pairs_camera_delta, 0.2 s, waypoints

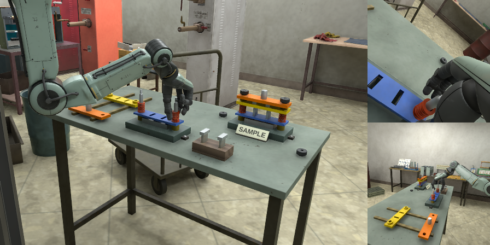R -29 -37 1244, -2 93 37, 55 -29 78, 49, tips 19 22 149, 31 90 150, 8 90 150, -13 50 75. Base. Camera 507, 4 -93 -36

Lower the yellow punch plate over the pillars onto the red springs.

position x=+0 y=+0 z=+0 grip=+12 thumb thumb_x=-1 thumb_y=-6 thumb_z=+0 index index_x=+0 index_y=+7 index_z=+0 middle middle_x=+1 middle_y=+6 middle_z=+0 ring ring_x=+0 ring_y=-2 ring_z=+5 | base forward=+0 left=+0 turn_left=+0.0
